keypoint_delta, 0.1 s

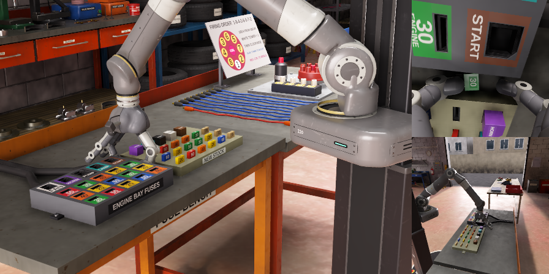R -214 579 1642, 0 100 0, -88 0 48, 46, tips 0 -36 158, 30 124 158, 0 33 160, -30 122 159. Base. Camera 563, 0 29 96, 100 2 0

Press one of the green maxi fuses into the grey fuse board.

R497501501504500499496500503t500499501i500501499m500500500r500504496 B500500500
